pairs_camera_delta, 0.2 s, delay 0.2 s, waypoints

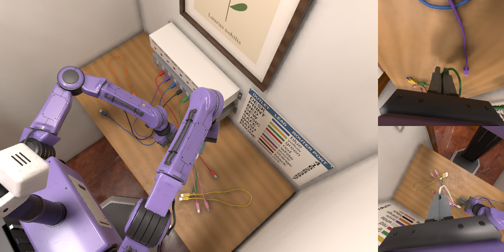R 34 75 898, -6 66 75, -98 -16 6, 4. L -65 99 1227, 32 65 69, 69 -66 31, 7. Base. Camera 1220, 1 -40 -91

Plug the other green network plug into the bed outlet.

R: position x=+1 y=+1 z=-1 rotation rx=+0.2 ry=-0.1 rz=-0.6 grip=-4 | L: position x=+0 y=+14 z=+1 rotation rx=-0.9 ry=-0.1 rz=-3.5 grip=-2 | base forward=+0 left=+0 turn_left=+0.0
